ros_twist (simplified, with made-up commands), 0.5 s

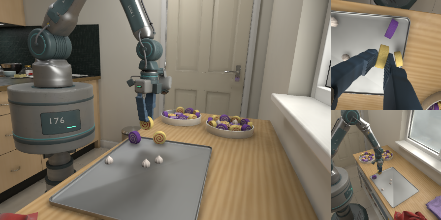R 415 258 116, 0 -1 -100, -44 90 -1, 19. Base. Camera 1081 -135 335, -79 56 -23, 57 82 3

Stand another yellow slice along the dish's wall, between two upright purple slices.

twist: {linear: {x: -0.168, y: 0.221, z: -0.001}, angular: {x: -0.01, y: 0.00, z: -0.11}}
gripper: {position: 0.018}
cmd_vel: {linear: {x: 0.000, y: 0.000}, angular: {z: 0.000}}
